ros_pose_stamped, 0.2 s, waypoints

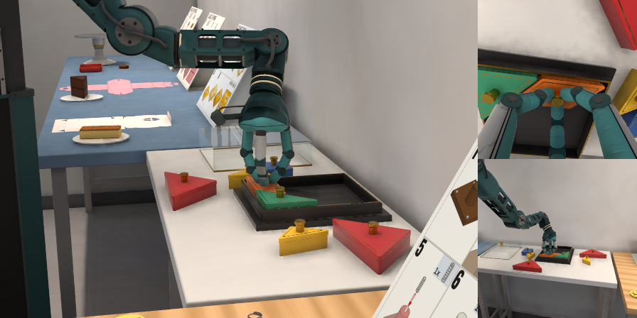R 469 281 57, 0 0 -100, -55 83 0, 11, tips 0 -14 152, 12 7 152, -12 7 152. Base. Camera 1475 -763 439, -70 68 -23, 70 71 -2
pose: {position: {x: 0.4686, y: 0.2810, z: 0.0567}, orientation: {x: 0.288, y: -0.958, z: 0.000, w: 0.003}}
gripper: {position: 0.0108}
thumb: {thumb_x: 0.0000, thumb_y: -0.0143, thumb_z: 0.1518}
index: {index_x: 0.0117, index_y: 0.0067, index_z: 0.1520}
middle: {middle_x: -0.0116, middle_y: 0.0067, middle_z: 0.1519}
base: {forward: 0.0000, left: 0.0000, turn_left: 0.000}

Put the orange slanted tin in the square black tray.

pose: {position: {x: 0.4686, y: 0.2811, z: 0.0575}, orientation: {x: 0.288, y: -0.958, z: 0.000, w: 0.003}}
gripper: {position: 0.0176}
thumb: {thumb_x: 0.0000, thumb_y: -0.0198, thumb_z: 0.1517}
index: {index_x: 0.0160, index_y: 0.0094, index_z: 0.1519}
middle: {middle_x: -0.0159, middle_y: 0.0094, middle_z: 0.1517}
